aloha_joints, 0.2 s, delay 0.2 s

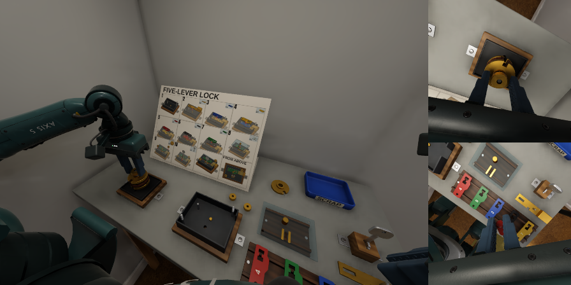R joints 120 56 -78 142 -59 89 -137, 253 -148 174, 14 14 -98, 74 -67 1, 12. L joints 116 94 -100 130 -81 103 48, 294 378 87, -1 0 -100, -18 98 0, 33. Torso joints 312. Base. Head 24 34. Camera 110 36 398, 75 34 -57, 41 -91 0
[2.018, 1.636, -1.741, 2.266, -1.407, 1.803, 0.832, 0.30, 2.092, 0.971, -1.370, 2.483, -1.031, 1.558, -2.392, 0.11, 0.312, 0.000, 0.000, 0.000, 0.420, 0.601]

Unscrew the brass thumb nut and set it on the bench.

[2.194, 1.641, -1.915, 2.266, -1.418, 1.810, -0.018, 0.30, 2.086, 0.970, -1.368, 2.485, -1.035, 1.558, -2.390, 0.00, 0.313, 0.000, 0.000, 0.000, 0.419, 0.600]
